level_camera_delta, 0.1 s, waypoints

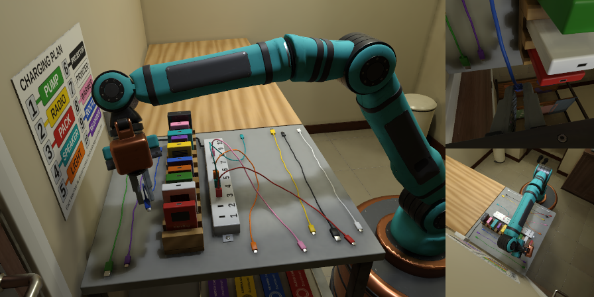R -181 461 559, 23 84 -49, 95 -7 32, 11. Base. Camera 1399, -2 53 85, 100 4 0

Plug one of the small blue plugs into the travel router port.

R517472532531503507489 B500500500
